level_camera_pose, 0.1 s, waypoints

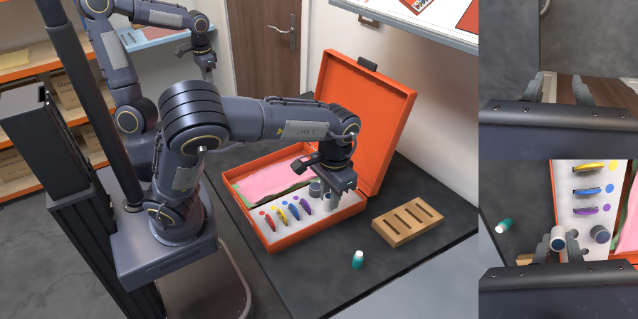R 157 616 543, 0 100 0, -42 0 91, 24. L -177 577 1127, 0 100 0, -43 0 90, 47. Base. Camera 725, -7 65 76, 99 10 0
R539654386500600500458500591024 L456644532500600500457500590047 B500500500

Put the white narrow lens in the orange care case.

R541656394500600500457500590000
